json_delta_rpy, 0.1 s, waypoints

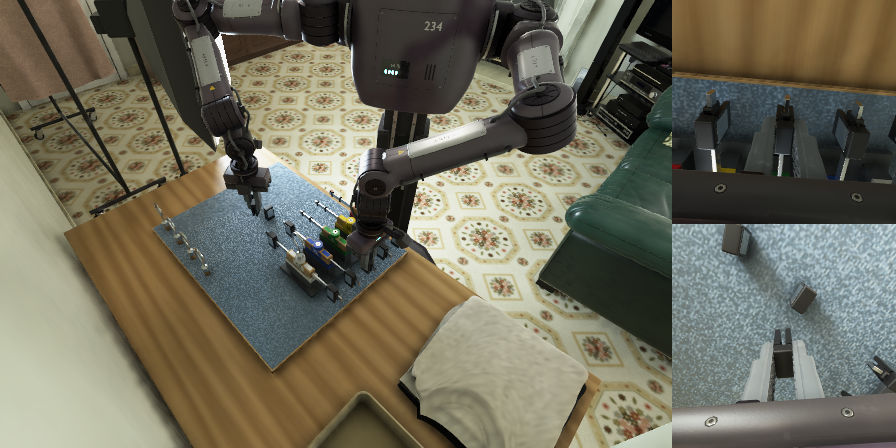R 305 -369 855, -4 0 -100, -11 99 0, 14. L 412 -26 835, 0 0 -100, 85 -53 0, 14. Base. Camera 958 25 1542, -67 -16 -73, -24 97 0

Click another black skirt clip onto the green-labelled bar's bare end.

{"right": {"position": {"x": -2.1, "y": 50.9, "z": 10.0}, "rotation": {"roll": -0.1, "pitch": 1.3, "yaw": 17.1}, "grip": 0.00}, "left": {"position": {"x": -0.2, "y": -0.4, "z": 0.4}, "rotation": {"roll": -0.2, "pitch": -0.1, "yaw": -0.1}, "grip": 0.00}}
